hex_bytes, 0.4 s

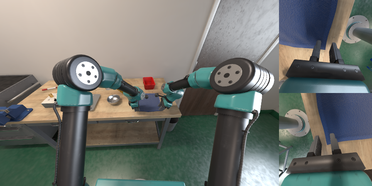R 178 584 528, -44 90 4, -2 -6 100, 28. L -18 590 526, 24 97 6, 1 6 -100, 28. Camera 1512, 0 63 78, 100 0 0

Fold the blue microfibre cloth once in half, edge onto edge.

79B7EE878800800800B3A7F481A8737F28007FFB3C
